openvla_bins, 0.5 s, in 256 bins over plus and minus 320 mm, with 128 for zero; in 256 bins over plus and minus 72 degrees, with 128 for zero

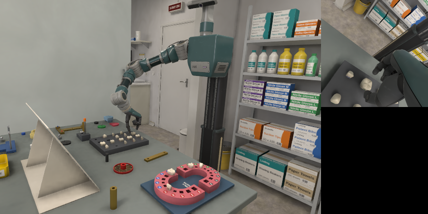R -166 129 1237, -4 98 20, 78 -9 62, 24, tips 15 20 124, 15 74 126, 7 44 74, -10 40 66, -22 39 60. Base. Camera 459, 4 -98 -21

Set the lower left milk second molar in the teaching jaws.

128 137 129 128 128 128 63 128 128 128 128 128 128 128 128 128 128 128 128 128 128 128 128 128 128
